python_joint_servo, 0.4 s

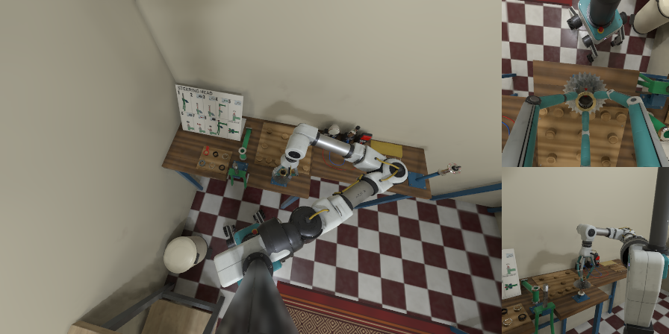R joints 82 89 -71 134 -86 95 -164, 312 -317 912, 0 0 -100, 87 48 0, 39, tips 0 -25 200, 23 13 200, -23 14 200. Torso joints 284. Base. Camera 106 -33 1782, 33 -14 -93, -41 -91 0
arm.servo_j([1.438, 1.558, -1.233, 2.341, -1.495, 1.655, -2.862])
arm.gripper.move(0.039)
arm.move_thumb(0.000, -0.025, 0.200)
arm.move_index(0.023, 0.013, 0.200)
arm.move_middle(-0.023, 0.014, 0.200)
torso.move(0.284)
base.move(0.000, 0.000, 0.000)

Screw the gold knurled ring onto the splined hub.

arm.servo_j([1.423, 1.566, -1.244, 2.344, -1.512, 1.635, -2.867])
arm.gripper.move(0.023)
arm.move_thumb(0.000, -0.016, 0.198)
arm.move_index(0.012, 0.006, 0.197)
arm.move_middle(-0.017, 0.010, 0.199)
